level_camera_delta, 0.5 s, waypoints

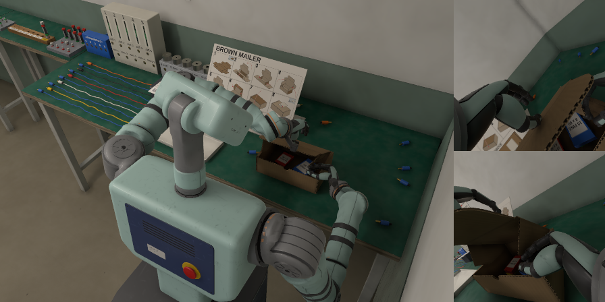R 234 951 873, -82 25 51, 52 0 85, 5, tips 13 30 104, 18 47 105, 4 49 105. L 197 860 931, 19 96 21, -66 28 -70, 32, tips 14 -24 103, 18 -68 106, 3 -69 105. Base. Camera 1037, -4 70 72, 100 5 0

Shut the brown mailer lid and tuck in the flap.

R502499500500500501503t500500500i501506501m499500500 L498507499509500490533t497533500i500499499m500500500 B500500500
